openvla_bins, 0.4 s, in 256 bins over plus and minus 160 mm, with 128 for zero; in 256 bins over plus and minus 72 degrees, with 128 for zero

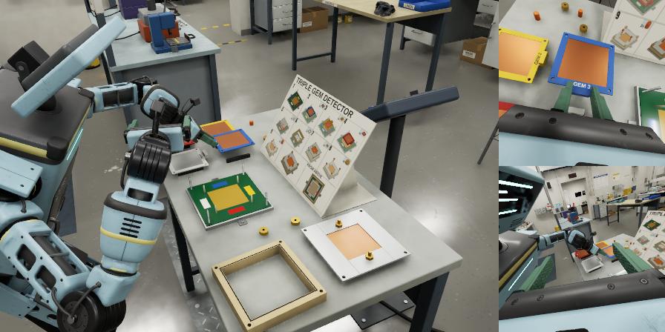R -207 -101 937, -9 -45 89, 99 -9 6, 110. L -131 -88 1401, 68 42 60, 39 48 -78, 33. Base. Camera 749, -5 -84 -54

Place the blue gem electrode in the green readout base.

128 128 128 128 128 128 255 128 114 116 128 131 130 1 128 128 128
